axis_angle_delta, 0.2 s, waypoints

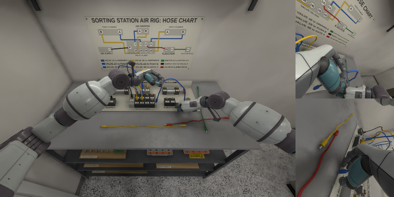R 643 -256 38, 56 -4 -83, 2 100 -3, 34, tips 21 33 153, 34 87 154, 9 87 154. L 647 -92 264, -20 -92 -33, -97 15 18, 0, tips 24 -48 134, 28 -66 136, 9 -56 79. Base. Head 0 45. Camera 118 -1 665, 71 0 -71, 0 -100 0

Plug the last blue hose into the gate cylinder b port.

right position: 0.0 0.0 0.0; rotation: 0.19 -0.94 0.28 0.1; gripper: 2.7; thumb: 0.0 0.4 0.0; index: 0.0 -0.4 0.0; middle: 0.0 -0.4 0.0
left position: 0.0 0.0 0.0; thumb: 0.4 -2.3 -1.4; index: 0.5 2.2 -1.6; middle: 0.0 0.1 0.0
base: 0.0 0.0 0.0
